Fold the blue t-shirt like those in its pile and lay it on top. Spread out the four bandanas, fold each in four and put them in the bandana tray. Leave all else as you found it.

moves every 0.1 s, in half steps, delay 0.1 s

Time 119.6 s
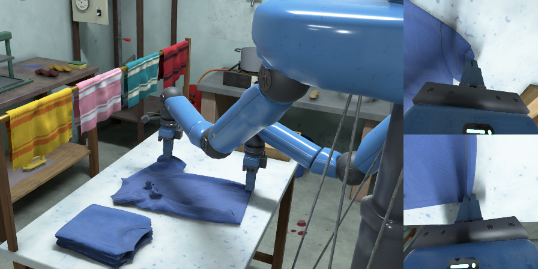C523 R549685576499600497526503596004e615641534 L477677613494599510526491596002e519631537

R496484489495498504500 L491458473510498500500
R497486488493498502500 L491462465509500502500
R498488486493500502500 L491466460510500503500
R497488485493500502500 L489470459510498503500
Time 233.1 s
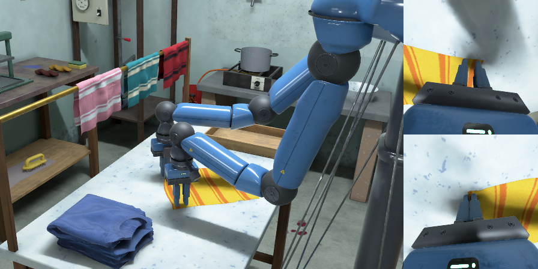C523 R477689601499600500595501530005e556624598 L493687550502600501405502470025e558645508

L500504500
L500506500
L500510500
L500512500
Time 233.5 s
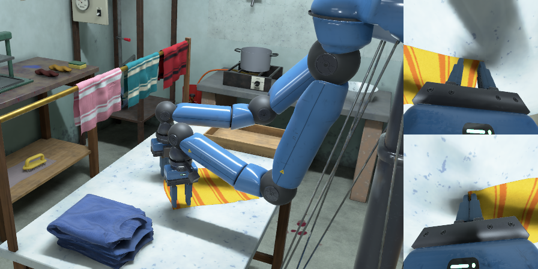C523 R477689601499600500595501530005e556624598 L493688550503600501405503470034e558645508

L500512500
L500508500
hold
L500508500499500498500
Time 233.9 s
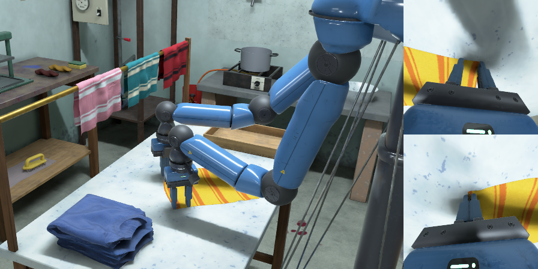C523 R477689601499600500595501530005e556624598 L493689550503600501405503470034e559645508

hold
L500508500499500498494
hold
hold
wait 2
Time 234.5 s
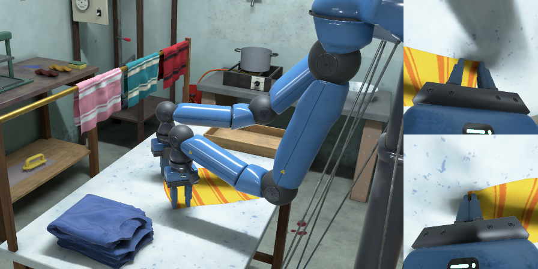C523 R477689601499600500595501530005e556624598 L493690550502600501405502469028e559645508

hold
L503508501501500497493
hold
L505508502499500498495
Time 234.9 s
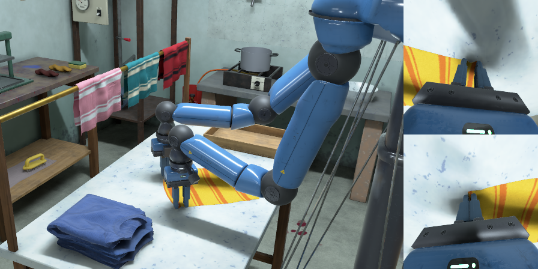C523 R477689601499600500595500530005e556624598 L493690550502600501405503469021e558645508

L507508501
L509508501499500498494
L509508501
L509508501501500497497
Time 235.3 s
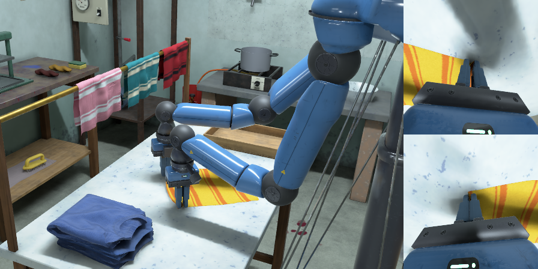C523 R477689601500600500595500530005e556624598 L494690551502600501405502469011e559645508

L510508503
L509508501499500498495
L509508501
L509508501
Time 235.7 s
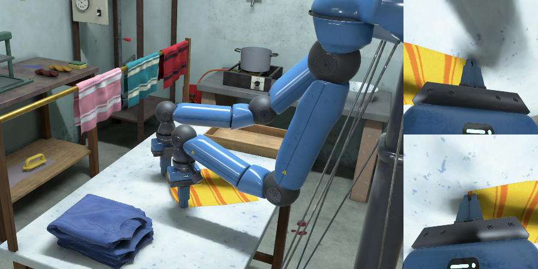C523 R477689601500600500595500530005e556624598 L495690551502600501405502469002e560645508

L509508501
L509508501
hold
hold
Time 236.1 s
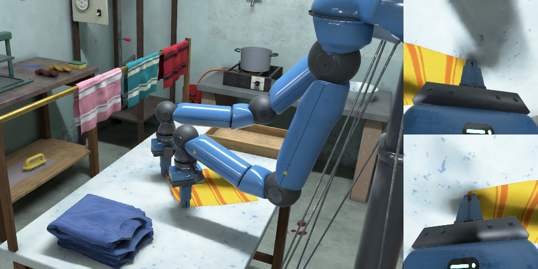C523 R477689601500600500595500530005e556624598 L497690551502600501405502469002e561645507

hold
R503498501 L504500500
R505490502498500501500 L506490500499500503500
R505476502499500503495 L505476502499500509500
R510466503500500504500 L510466503498500512500
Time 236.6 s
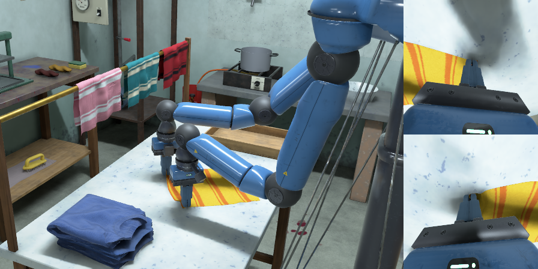C523 R477688601499600499595501530004e557625599 L497688551501600501405501469002e562646507

R516458502499500507500 L517462504499502513500
R521458504497500508500 L519462505498502516500
R526458507496500510500 L522464506498500516500
R532460509496500512500 L526466507499500513500
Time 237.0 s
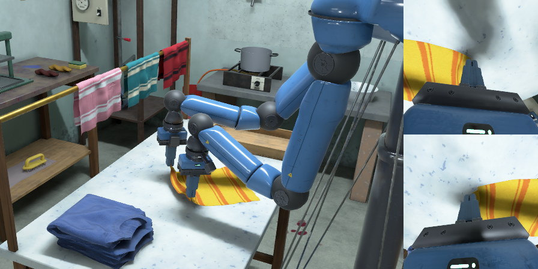C523 R481679602493600498595507530002e563629599 L501680552489599500405490470002e566646506

R536466509496502512500 L531470507499502513500
R541470509496502512500 L533476508497502514500
R542476509496502512500 L533480508500500515500
R542482509494502513500 L533484508500500515500
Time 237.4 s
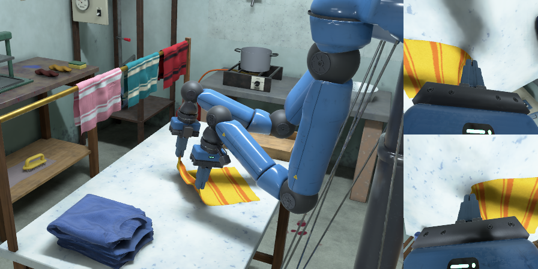C523 R489671604483598495594518529002e574636600 L508673554478598499407479471002e571647503

R544486512496502512500 L536488509499502513500
R546488514496502512500 L537490511499502513500
R548490513496502510500 L537492511500500511500
R548492513497500508500 L537494511501500508500
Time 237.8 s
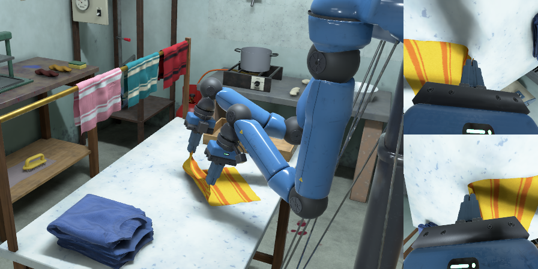C523 R500668607473596492592528526002e587642601 L516671556468595499409469472002e576647498

R548498511499500507500 L538498508
R548504511500502504500 L536502509
R546512512499502503500 L536508509499502498500
R546520512499502503500 L537514511500502496500
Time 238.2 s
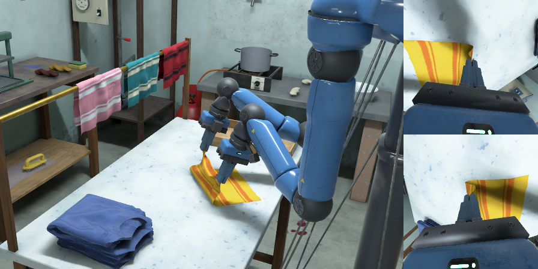C523 R510668609469595492591532525002e599645600 L524671558465594499410466471002e578647495

R545524510499502503500 L537518511502502495500
R543526511499502503500 L536520509502502495500
R541528509 L533522508502502495500
R536530509 L531524507501502493500
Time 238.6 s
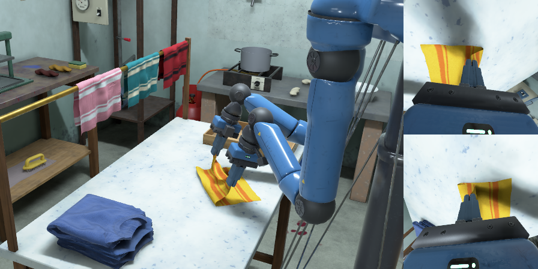C523 R521674612467594491591534524002e613647598 L533675561469595501408470473002e579647491

R533534508 L529528508501502493500
R531536507501500497500 L527530508501502493500
R526536507 L524532505501502491500
R522532506501500497500 L521530504499500492500
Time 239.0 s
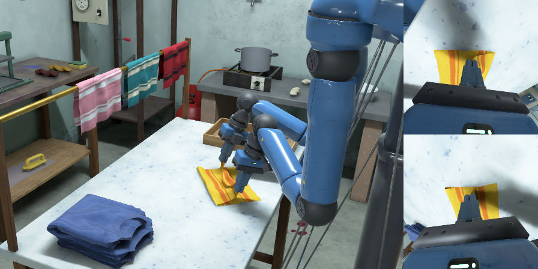C523 R527681613468594491591533524002e619647596 L538681562474597502407475474002e580647490

R517526504501500497500 L514524503500500494500
R512516502501500497500 L510516503500500496500
R505508502 L504508500
hold
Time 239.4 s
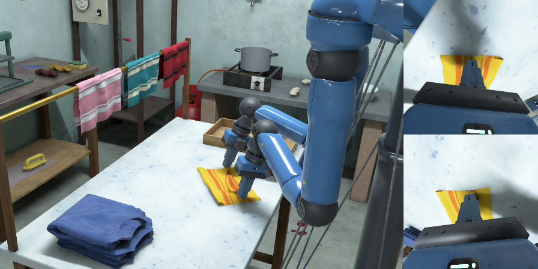C523 R531686614470595492592531524002e623647595 L541686563478598501406479473002e580647489

R500500500 L500500500
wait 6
R499500498501500497500 L506500500501500497500
L512502502
R500502500502500495500 L516502502502502495500
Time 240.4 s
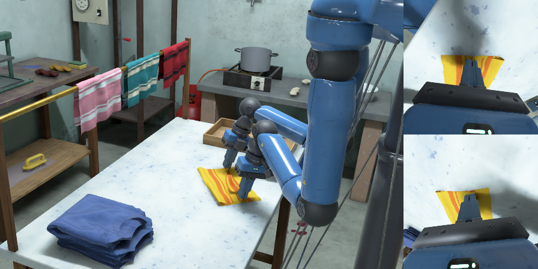C523 R531686614471595493592530524002e622647595 L542686563479598502406480473002e580647489

R502504499501500493500 L518502501503502490500
R500502500501500491500 L513502501
R498500501503500490512 L509502501500500496512
R500502500501500493500 L505502502502500495500
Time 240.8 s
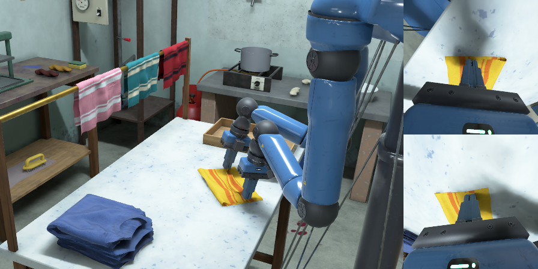C523 R531687614477597494594524525002e619647596 L546687563484599503405485474002e580647488

R502502499500500496526 L501500502502500495526
R503498501501500493500 L502500499500500496500
R504498500503500492500 L507500501500502496500
R509500501503500492500 L512500502501502493500
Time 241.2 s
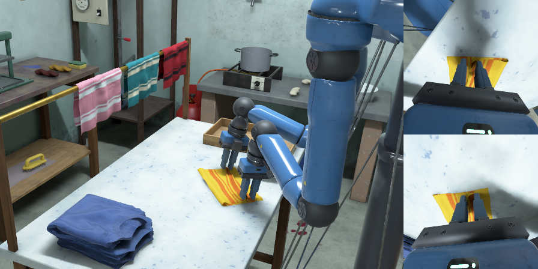C523 R531687614481598495595520525025e617647597 L546687564487599504404489474028e580647488

R514502503503500490500 L514500503503500492500
R519502505503500490500 L519502503503500490500
R521502504501500491500 L524502505504502488500
R524502505501500491500 L528502506505502485500
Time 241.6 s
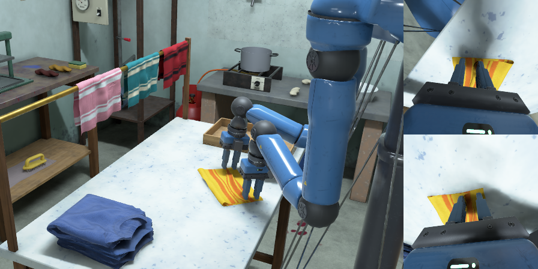C523 R534687615488599497596513525028e616647597 L549687564493600506404495474028e580647488

R526502507503500492500 L531502507504500483500
R528500506502500495500 L533502506502500484500
R528500506502500495500 L533500506503502486500
R526498505 L529496508504502488500
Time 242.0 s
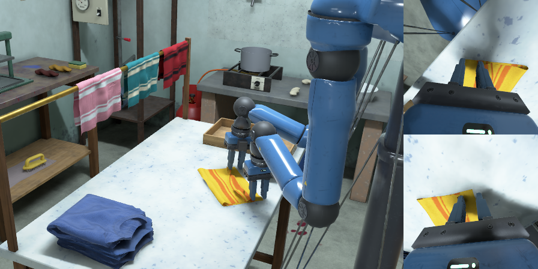C523 R540688616493600498596507525028e619647596 L556688566505600508403507475028e580647488

R523494504 L525494507503500490500
R517484504498500501500 L519484505
R512476504499500503500 L512476502
R507482501 L504482500
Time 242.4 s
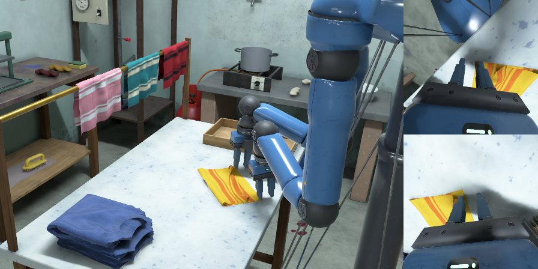C523 R545686617494600498597506525028e622647595 L562686567512599510404514476028e580647488

hold
hold
L500500500
R498500501498500501496 L500500500500500500496
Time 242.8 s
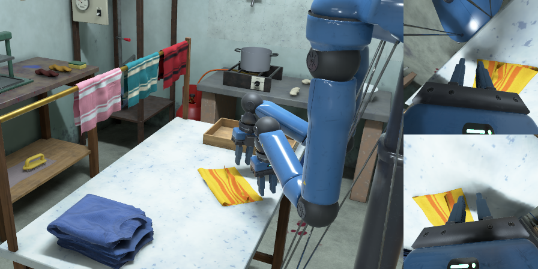C523 R546684617493600498597507525028e623647595 L562684567512599510404514476028e580647488

R493498499499500503500 L494498500501500502500
R487494494499500503489 L486494497500500506488
R479492491500500504500 L477492496500500511500
R472492490500500504482 L470492495500498511482
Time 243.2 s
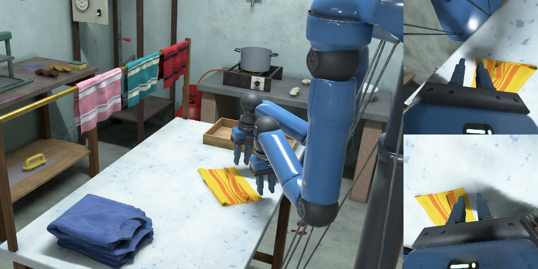C523 R544683617492600498596508525028e622647595 L561683567509599510404512476028e580647488

R465494488 L461494494497498510500
R462498487 L456498492495500509485
R464500486 L453500491496500506500
R467500488501500497491 L451502492496500506495
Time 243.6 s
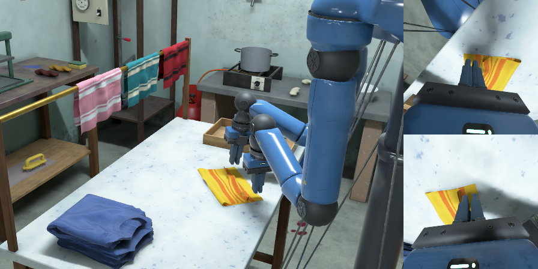C523 R537682614490599497596510525009e616647597 L552682566502600509403504475004e580647490

R467502488502500495500 L454502493495500504500
R467504488501500493500 L456504492496500502500
R467508488501500493500 L458510491496500500500
R468514491501500493500 L460514492494500496500
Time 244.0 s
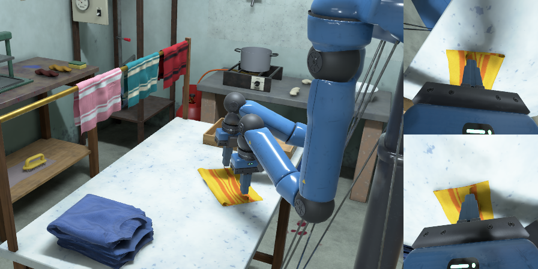C523 R529683611494600499597506525000e608647598 L542683564500600506403501475000e579647493

R476522495503500490500 L472520494494500496500
R486526497503500490500 L483526496494500496500
R493522499 L493524499
R497514499501500497500 L499518498
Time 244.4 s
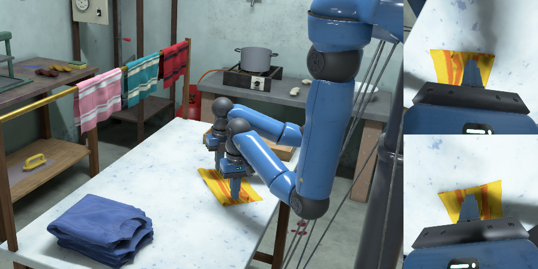C523 R524688610502600500597498525000e600646599 L535688563503600501403504475000e577647497

R502508499
L502504499
hold
hold
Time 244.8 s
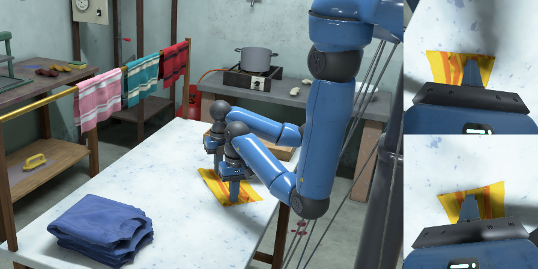C523 R523689610502600501597498525000e600646599 L535689562503600501403503475000e577647497

R504502500500500500511 L504504500499500498512
R507502501500500500522 L507504501499500498524
R510502503 L512504502
R512502504499500498532 L514502503502498499536
R512502504 L516502502
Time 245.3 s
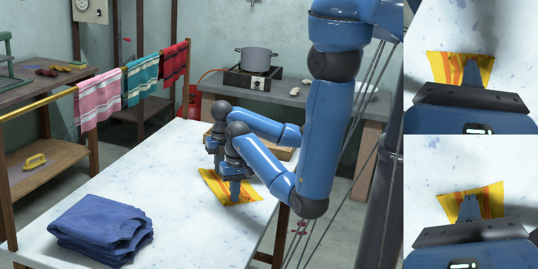C523 R525689610502600501597498525009e601646599 L536689563503600500403503475000e577647497

R512502502500500500520 L514504503500500500539
R512502502 L512504504
R512502504499500498511 L512504502500500500522
R514502503 L513504501
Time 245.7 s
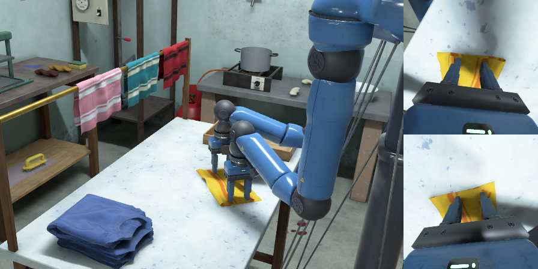C523 R527689611502600501597498525043e603646599 L539689563503600501403503474048e578647496

R512502504500500500511 L514504503501500497512
R512502504 L514502503
R512502504499500498510 L513504501499500498513
R514502503499500498500 L516504502
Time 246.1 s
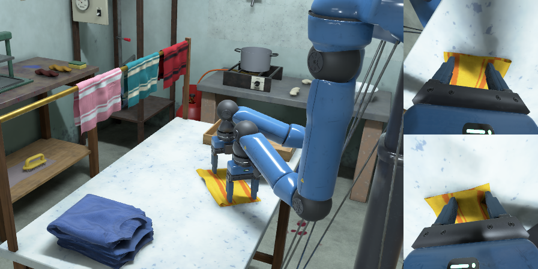C523 R530689611502600501597498525065e606647598 L542689564503600501403503474072e578647495

R514502503500500500506 L514504503501500497506
R512502504 L513502501
R510502503 L512502502501500497497
R507502501 L510504503499500498490
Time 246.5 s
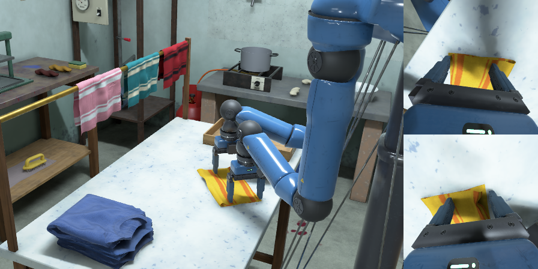C523 R532689612501600501597498525081e609647598 L545689565503600501403503474090e578647494

L507504501
R503502501
L502502499501500497509
hold
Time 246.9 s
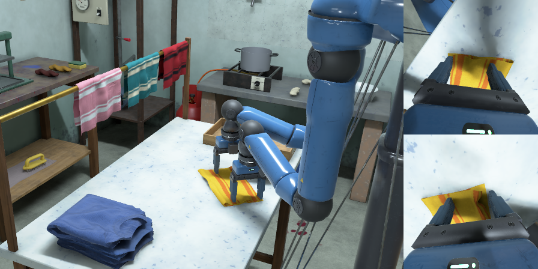C523 R533689612501600501597499525081e609647598 L546689565503600500403503474081e578647494

hold
hold
hold
hold
R502492499498502501497 L502492499502502504500
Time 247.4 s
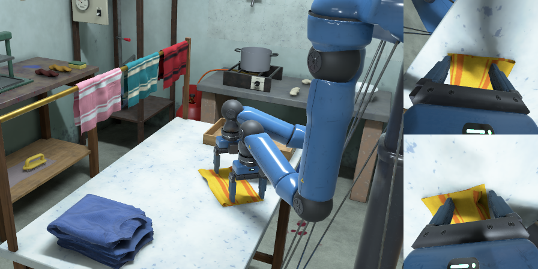C523 R533689612501600501597498525081e609647598 L546689565503600501403503474090e578647494

R502480499498502505493 L502482499504502509495
R500470500497504510500 L500472500505504511500
R502468499498508512489 L500468500505508513489
R504474498496514510500 L496474500503512512500
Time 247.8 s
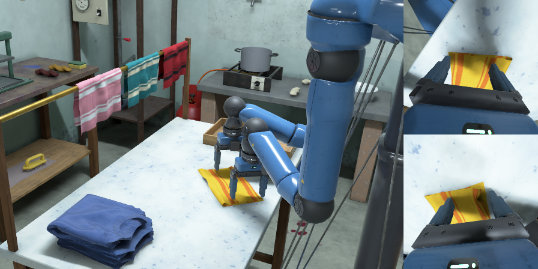C523 R533685612497600499597503523081e611647598 L546685565497600503403498476085e579647493

R506482498494518507496 L489482500501518508495
R509488496494524507500 L479486502500524506500
R512490493494528507497 L473488502500526506494
R516490491493530505500 L468490502500530506500
